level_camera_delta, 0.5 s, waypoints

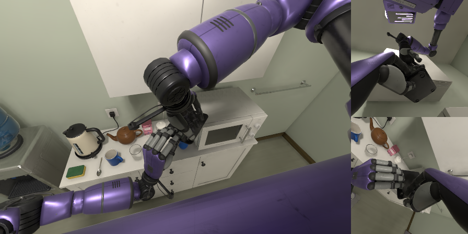R 65 479 383, 46 88 -13, -19 24 95, 14, tips 27 62 217, 37 102 220, 7 102 219, -22 103 213, -49 107 191. L 14 557 427, 58 -28 77, 17 96 22, 7, tips 27 -63 217, 37 -98 220, 7 -96 219, -22 -94 213, -48 -95 191. Head -14 44. Camera 1698, 0 71 71, 100 0 0

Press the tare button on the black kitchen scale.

R515465504500500501501t500500500i499501500m500500500 L515497514499500501493t497469489i498523491m501510495r501505498l501501500 E500499
